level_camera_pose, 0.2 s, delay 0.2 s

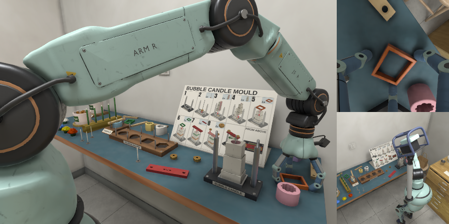R 384 359 503, 0 100 0, -34 0 -94, 82, tips 0 -49 147, 43 25 147, -42 25 146. Base. Camera 1174, 0 26 97, 100 2 0
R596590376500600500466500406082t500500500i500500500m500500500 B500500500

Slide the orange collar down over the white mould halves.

R596590376500600500466500406074t500508500i495497500m499500500
